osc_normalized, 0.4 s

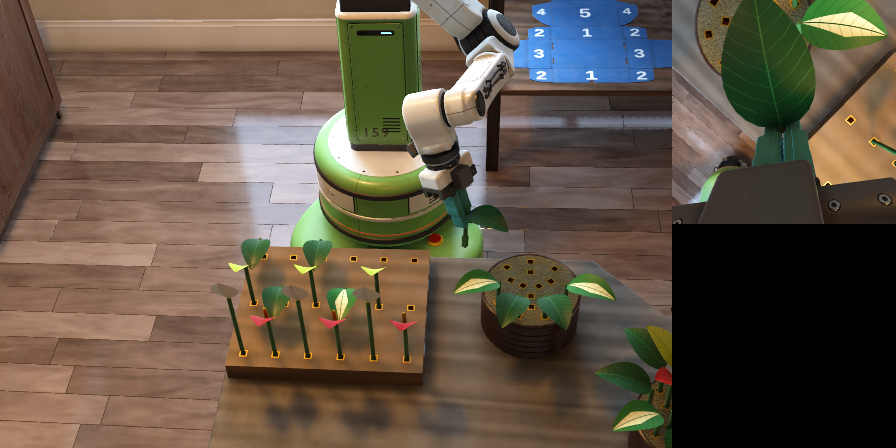R 717 225 982, 23 29 -93, 79 -61 0, 7. Base. Camera 2089 247 2351, -70 -13 -71, -11 99 -8

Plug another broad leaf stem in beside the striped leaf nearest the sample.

[0.151, 0.545, -0.003, 0.018, -0.003, 0.456, 0.99, 0.000, 0.000, 0.000]
